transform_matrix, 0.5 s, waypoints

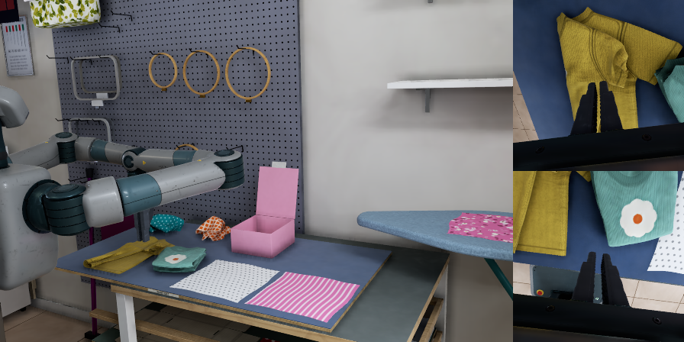R 437 -143 137, 0 0 -100, -2 -100 0, 10. L 596 -13 111, 2 25 -97, -2 -97 -25, 6. Base. Camera -768 -1228 657, 86 47 -20, 47 -88 -4
right matrix: 1.000 -0.017 0.001 0.437 -0.017 -1.000 -0.002 -0.143 0.001 0.002 -1.000 0.137; gripper: 0.010
left matrix: 1.000 -0.016 0.016 0.596 -0.019 -0.968 0.251 -0.013 0.012 -0.251 -0.968 0.111; gripper: 0.006
base: 0.000 0.000 0.000

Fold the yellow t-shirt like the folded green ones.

right matrix: 1.000 -0.018 0.001 0.426 -0.018 -1.000 -0.003 -0.071 0.001 0.003 -1.000 0.130
left matrix: 1.000 -0.019 0.011 0.606 -0.021 -0.982 0.190 -0.020 0.007 -0.190 -0.982 0.107; gripper: 0.014
